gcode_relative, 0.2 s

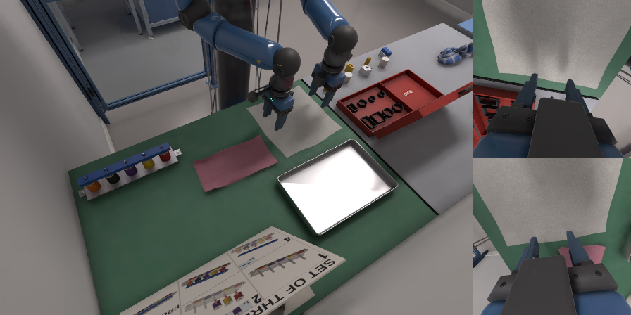R 376 -4 891, 0 0 -100, 97 26 0, 57. L 323 192 891, 0 0 -100, -97 -26 0, 56. Base. Camera 869 -288 1530, -50 16 -85, 28 96 2

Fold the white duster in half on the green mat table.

T1 G91 G1 X0.6 Y-0.5 Z-21.3 A0.0 B0.0 C0.3 S56.7
T2 G91 G1 X-1.2 Y0.0 Z-21.4 A0.0 B-0.2 C0.2 S56.3
